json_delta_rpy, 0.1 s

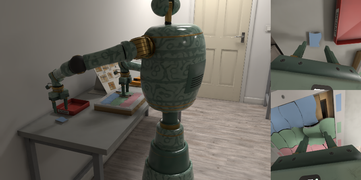R 401 -14 76, 0 -1 -100, 33 -94 1, 53. L 482 464 78, -2 -1 -100, -3 -100 1, 62. Base. Camera -836 1225 708, 64 -69 -33, -74 -67 -1

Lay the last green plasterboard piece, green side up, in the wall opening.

{"right": {"position": {"x": -0.2, "y": -0.1, "z": -0.6}, "grip": 0.40}, "left": {"position": {"x": 1.0, "y": 0.5, "z": -5.2}}}
